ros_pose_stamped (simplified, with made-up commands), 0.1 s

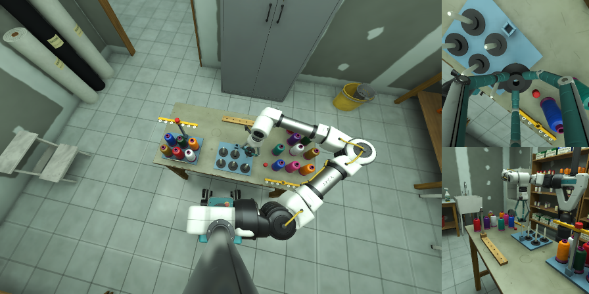R 398 -170 145, -1 0 -100, 9 -100 0, 26, tips 0 -18 198, 17 10 199, -18 11 200. Base. Camera 74 -6 1034, 36 2 -93, 3 -100 0
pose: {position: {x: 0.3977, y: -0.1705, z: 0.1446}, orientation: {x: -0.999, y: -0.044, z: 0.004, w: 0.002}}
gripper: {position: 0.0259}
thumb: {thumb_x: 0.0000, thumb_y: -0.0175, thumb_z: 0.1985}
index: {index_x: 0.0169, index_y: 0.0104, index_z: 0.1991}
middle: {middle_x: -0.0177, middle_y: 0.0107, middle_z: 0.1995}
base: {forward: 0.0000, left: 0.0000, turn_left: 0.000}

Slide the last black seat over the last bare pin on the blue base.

pose: {position: {x: 0.3987, y: -0.1675, z: 0.1320}, orientation: {x: -0.999, y: -0.044, z: 0.004, w: 0.002}}
gripper: {position: 0.0113}
thumb: {thumb_x: 0.0000, thumb_y: 0.0005, thumb_z: 0.1925}
index: {index_x: -0.0098, index_y: -0.0029, index_z: 0.1886}
middle: {middle_x: 0.0093, middle_y: -0.0052, middle_z: 0.1879}
base: {forward: 0.0000, left: 0.0001, turn_left: 0.000}
